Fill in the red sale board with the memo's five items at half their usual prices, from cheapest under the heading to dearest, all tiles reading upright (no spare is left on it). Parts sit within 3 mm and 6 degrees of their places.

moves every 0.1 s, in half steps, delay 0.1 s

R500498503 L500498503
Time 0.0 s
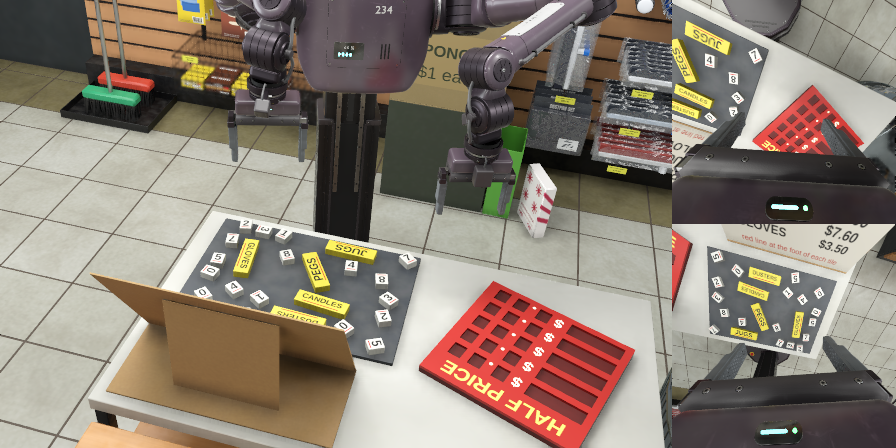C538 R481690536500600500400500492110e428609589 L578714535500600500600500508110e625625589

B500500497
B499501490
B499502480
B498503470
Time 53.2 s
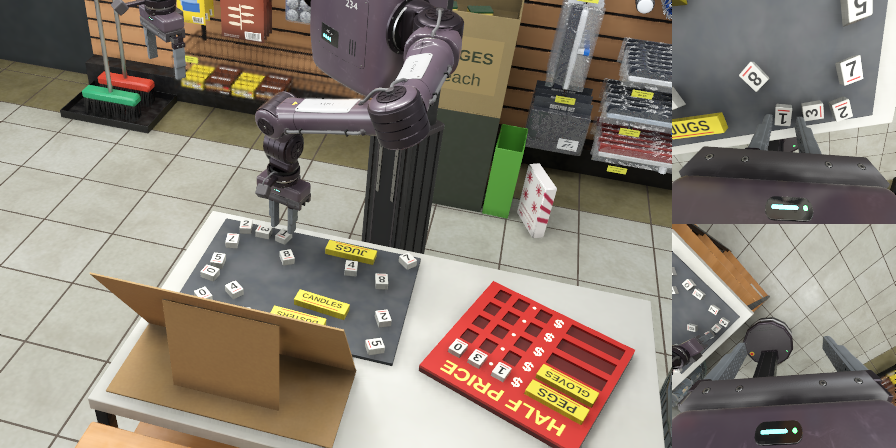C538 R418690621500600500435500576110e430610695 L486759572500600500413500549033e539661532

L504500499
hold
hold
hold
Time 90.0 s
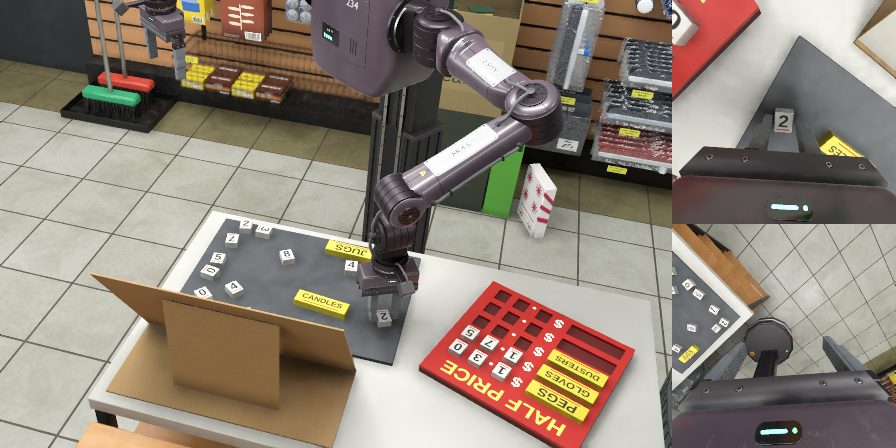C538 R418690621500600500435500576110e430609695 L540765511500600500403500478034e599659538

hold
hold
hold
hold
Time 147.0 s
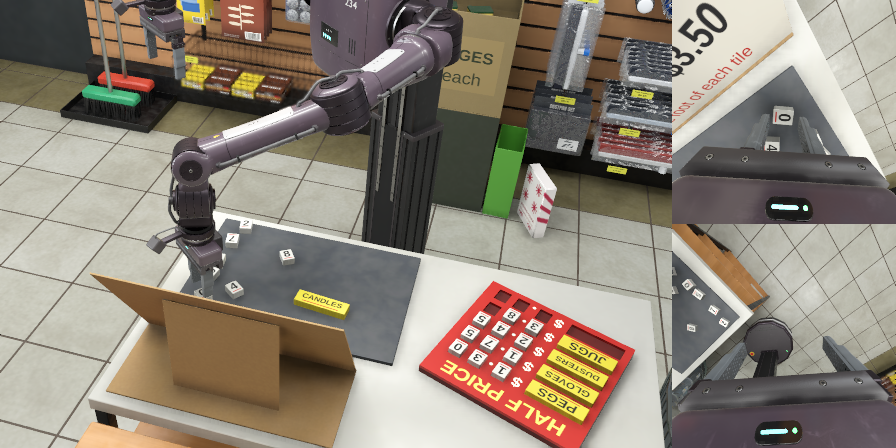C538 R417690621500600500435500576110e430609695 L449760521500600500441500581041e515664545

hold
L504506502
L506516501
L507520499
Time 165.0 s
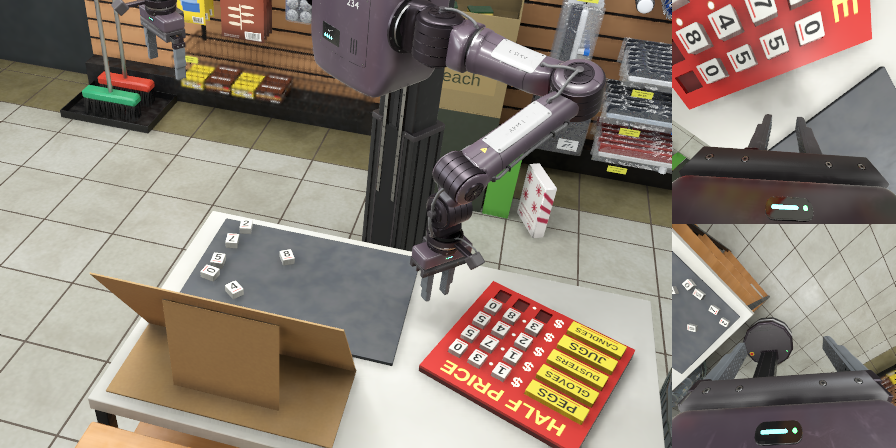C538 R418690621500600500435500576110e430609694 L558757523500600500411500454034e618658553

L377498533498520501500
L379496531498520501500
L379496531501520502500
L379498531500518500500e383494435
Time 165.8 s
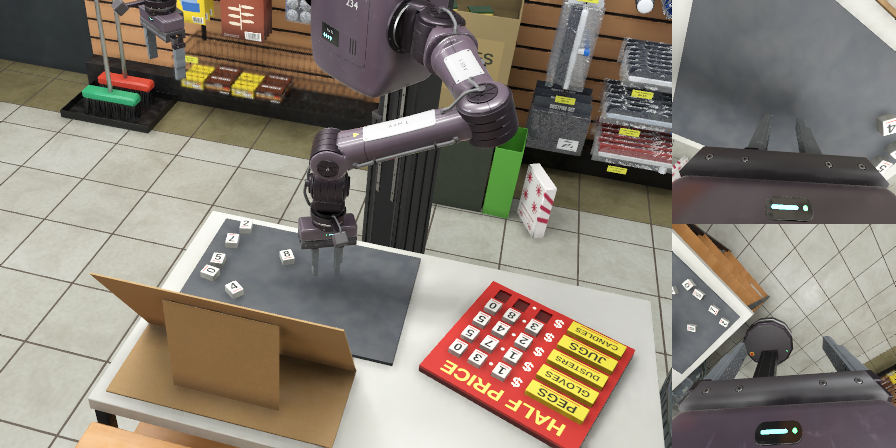C538 R418690621500600500435500576110e430609694 L507757535501600500402501482034e576656529

L379498531500520503500
L379496531500518500500
L377496533500518500500
L382498532498520501500
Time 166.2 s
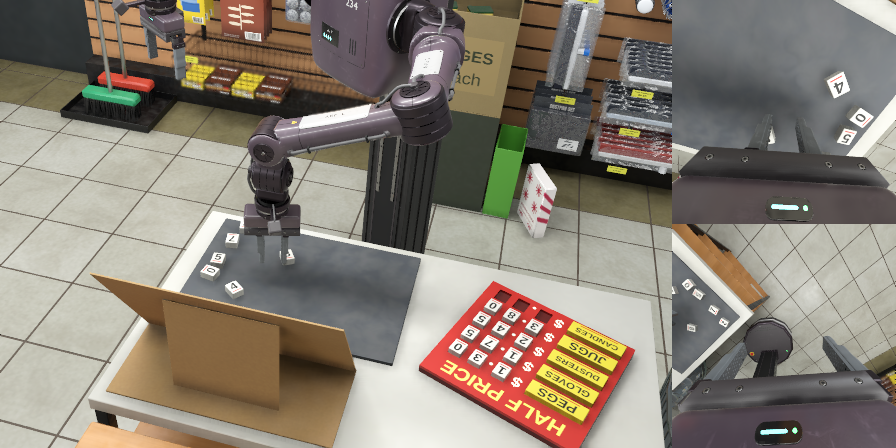C538 R418690621500600500435500576110e430609695 L475757543501600500400501499034e541657531

L396498528498518501500
L414498524500514503500
L439498516500510503500
L462500510500506500500
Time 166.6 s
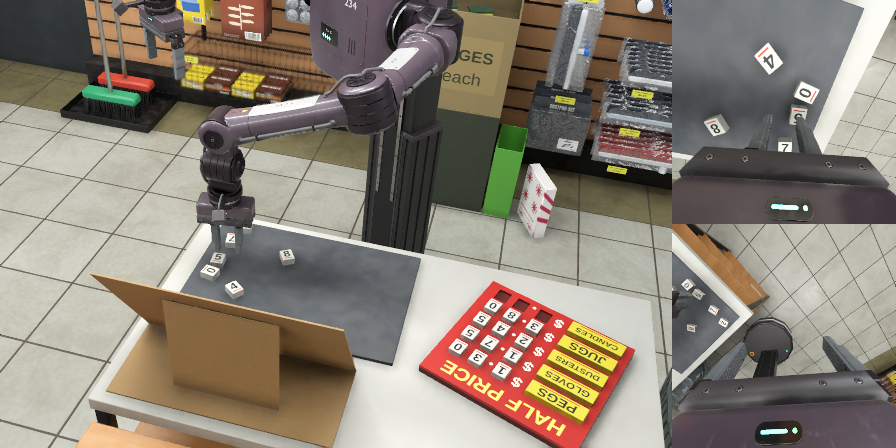C538 R417690621500600500435500576110e430609695 L455757548500600500400500510034e523659539

L479508506500504500500
L493514503
L500512500
L502506499
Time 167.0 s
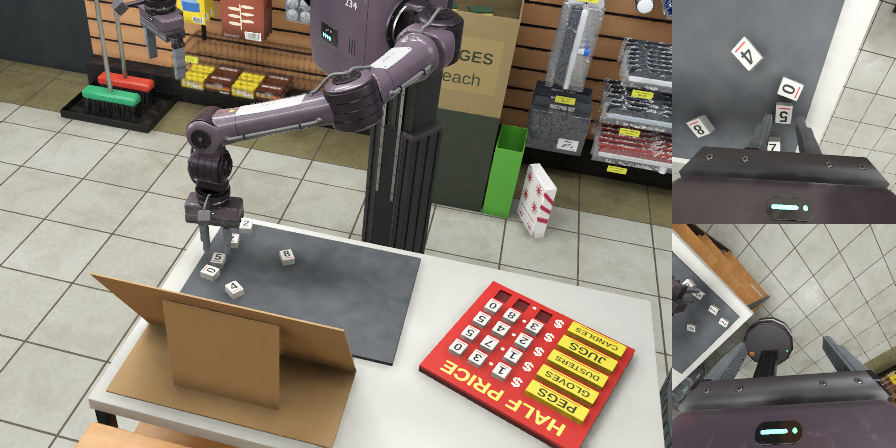C538 R417690621500600500435500576110e430609695 L452759549500600500401500512034e520660541

L503502500
hold
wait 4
L504498499
L506498498
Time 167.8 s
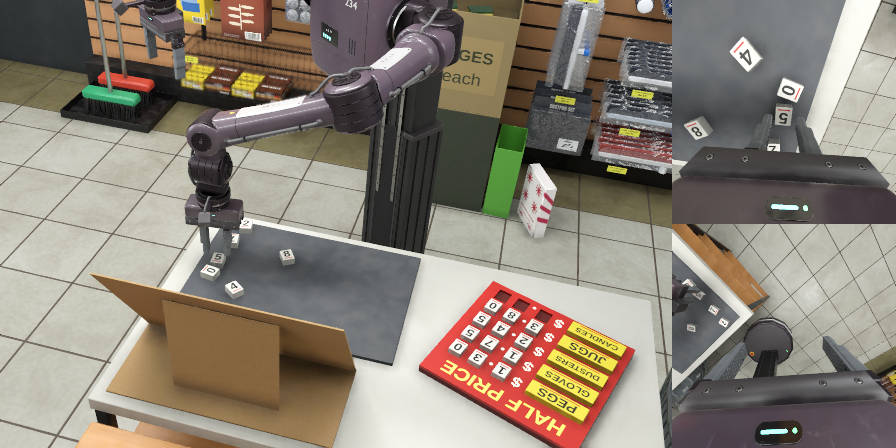C538 R417690621500600500435500576110e430609695 L452760549500600500401500512034e520661541

hold
hold
hold
L501508502
L501516502
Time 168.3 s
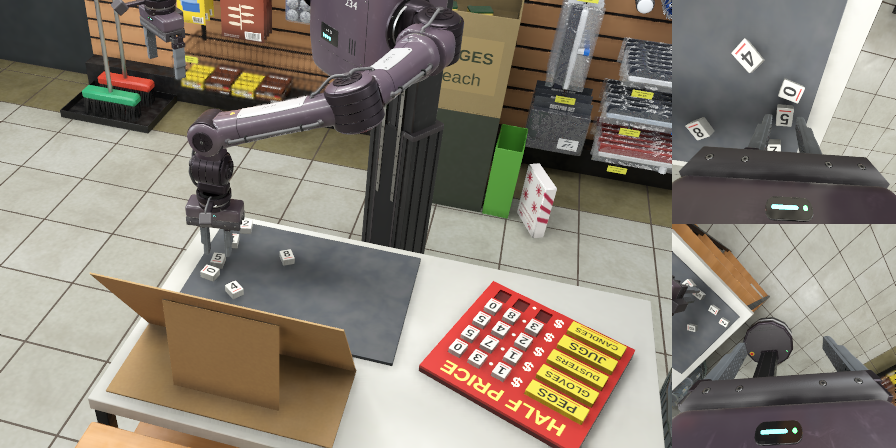C538 R418690621500600500435500576110e430609695 L453759548500600500401500512034e520661541

L504520502
L504518502
L503514500
L500506500498500501484
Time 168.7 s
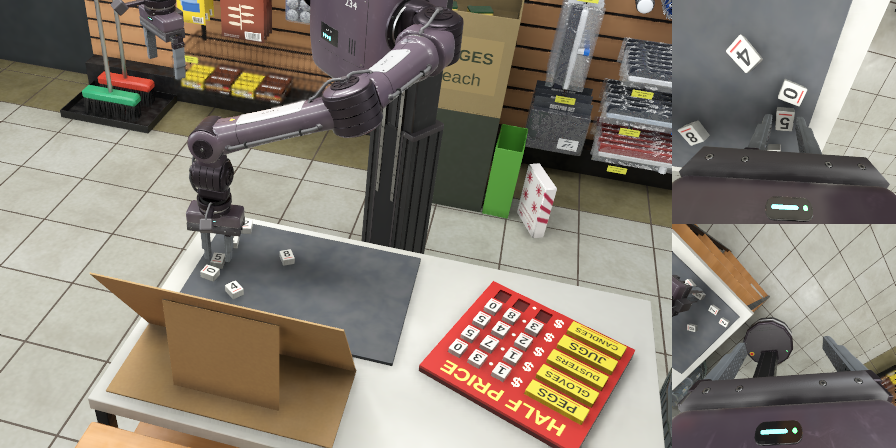C538 R417690621500600500435500576110e430609695 L453764549500600500401500512034e519663541

L501502502
hold
hold
hold
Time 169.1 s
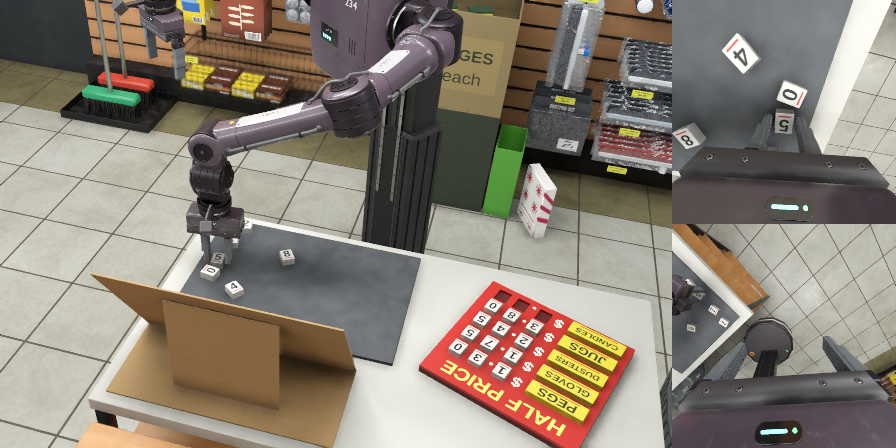C538 R417690621500600500435500576110e430609695 L452765549500600499401500512032e519664542

hold
L503496500
L503484500
L506470501500500500490e499480498
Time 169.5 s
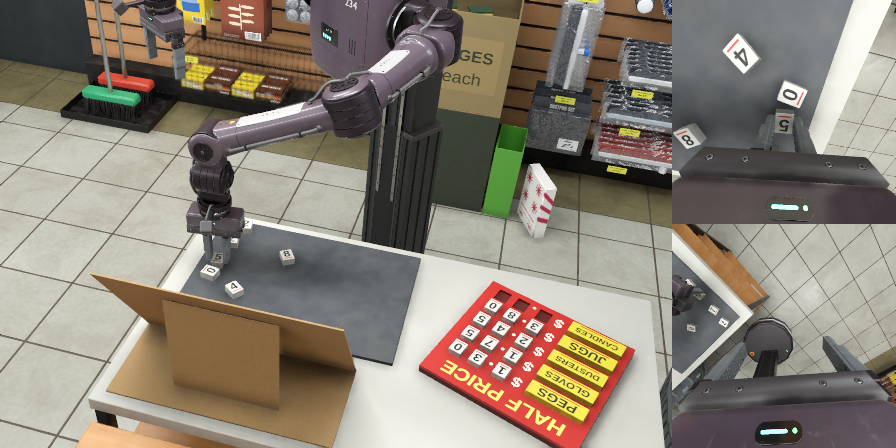C538 R417690621500600500435500576110e430609695 L453764549500600499401500512025e519663542

L514462499500496500500
L527460496501488502500
L552470491503478500500
L580484487502466499500
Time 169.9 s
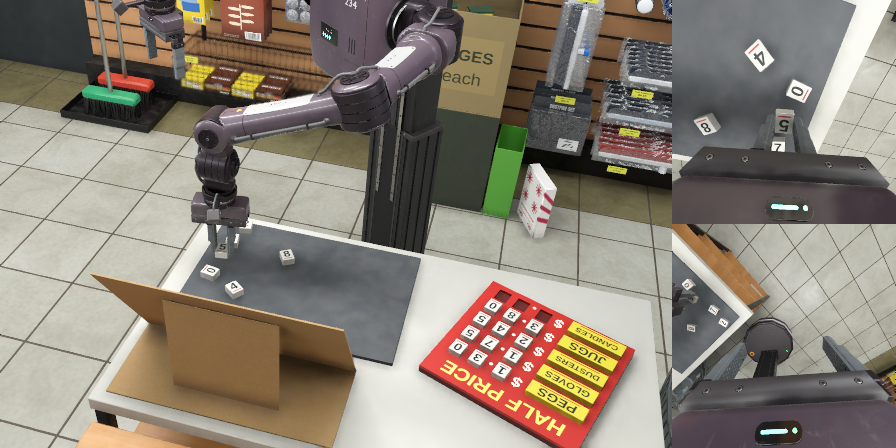C538 R417690621500600500435500576110e430609695 L457756548499600500400499505025e523659539

L604494482500456500500
L622498479500448500500
L629500478500444500500
L629500478502444499500e617500485
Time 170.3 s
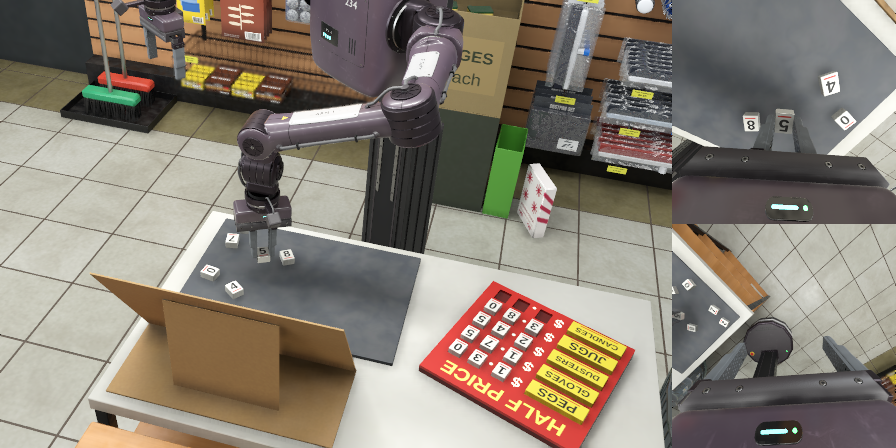C538 R418690621500600500435500576110e430609695 L484755543499600500407499464025e552659529

L627500479502444499500e618498497
L626498480500442500500e623498509
L627500479500444500500e623498521
L627500479502444499500e622494533
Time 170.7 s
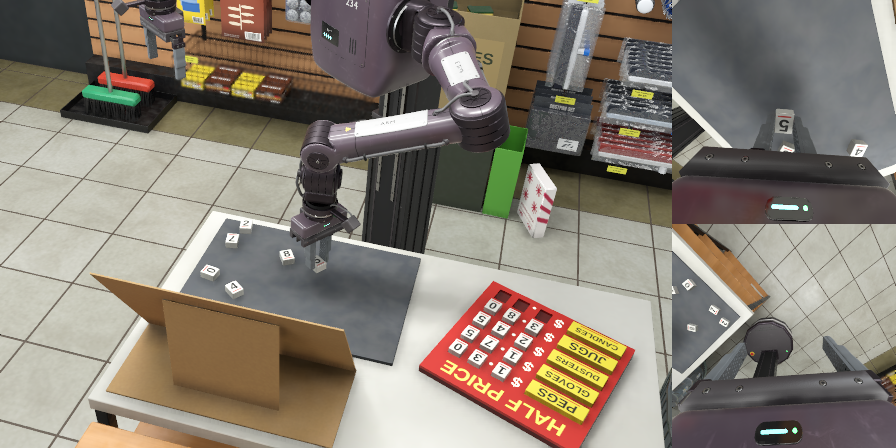C538 R418690621500600500435500576110e430609695 L512755537499600500431499427025e581658530

L627498479502444499500e619494545
L627498479499444498500
L627500479499444498500
L627500479500444500500
